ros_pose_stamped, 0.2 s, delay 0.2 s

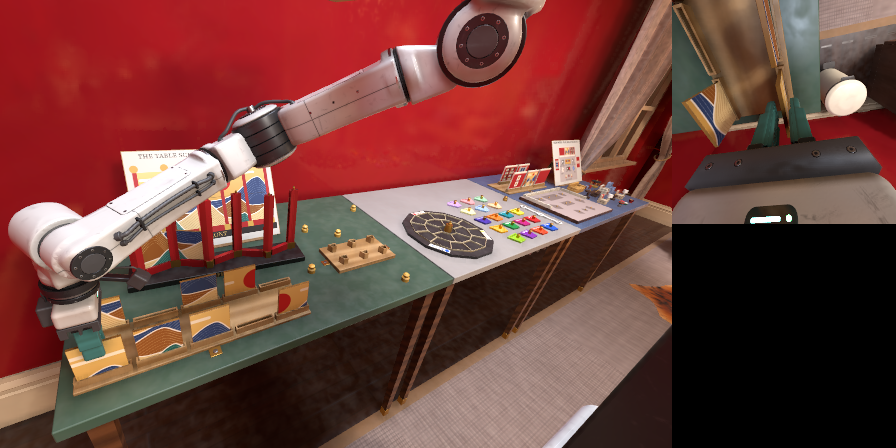R 477 569 83, 0 0 -100, -100 -1 0, 19. Base. Camera -22 456 570, 72 -51 -47, -52 -85 13
pose: {position: {x: 0.4769, y: 0.5692, z: 0.0828}, orientation: {x: -0.712, y: 0.702, z: -0.002, w: 0.000}}
gripper: {position: 0.0187}
base: {forward: 0.0000, left: 0.0000, turn_left: 0.000}

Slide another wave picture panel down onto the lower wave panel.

pose: {position: {x: 0.4768, y: 0.5693, z: 0.0829}, orientation: {x: -0.712, y: 0.702, z: -0.001, w: 0.001}}
gripper: {position: 0.0000}
base: {forward: 0.0001, left: -0.0002, turn_left: 0.000}
